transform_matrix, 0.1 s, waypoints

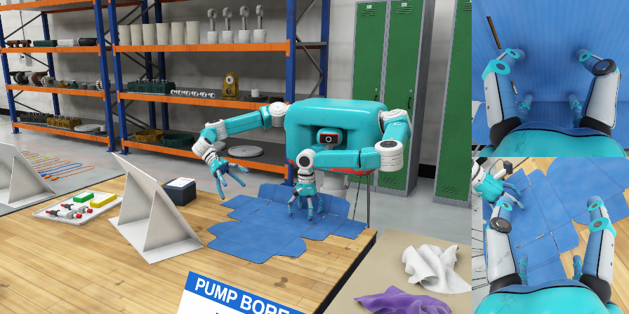R 554 -201 920, 13 81 -57, 28 -58 -76, 126, tips 0 -72 123, 72 0 123, 0 73 123, -72 0 123. L 441 51 815, 2 0 -100, 69 -73 1, 98, tips 0 55 123, 56 0 123, 0 -56 123, -55 0 123. Base. Camera 1826 673 1454, -80 -54 -26, -56 83 -2
right matrix: 0.951 0.278 0.133 0.554 0.056 -0.581 0.812 -0.201 0.303 -0.765 -0.569 0.920; gripper: 0.126; thumb: 0.000 -0.072 0.123; index: 0.072 0.000 0.123; middle: 0.000 0.073 0.123; ring: -0.072 0.000 0.123
left matrix: 0.726 0.688 0.016 0.441 0.688 -0.726 0.001 0.051 0.012 0.011 -1.000 0.815; gripper: 0.098; thumb: 0.000 0.055 0.123; index: 0.056 0.000 0.123; middle: 0.000 -0.056 0.123; ring: -0.055 0.000 0.123
base: 0.000 0.000 0.000

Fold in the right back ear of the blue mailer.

right matrix: 0.987 -0.050 0.153 0.570 -0.160 -0.424 0.891 -0.210 0.020 -0.904 -0.426 0.896; thumb: 0.000 -0.072 0.124; ring: -0.073 0.000 0.123
left matrix: 0.721 0.683 0.115 0.441 0.688 -0.726 0.002 0.052 0.085 0.078 -0.993 0.806; gripper: 0.096; index: 0.056 0.000 0.124; middle: 0.000 -0.055 0.123; ring: -0.056 0.000 0.124
base: 0.000 0.000 -0.001
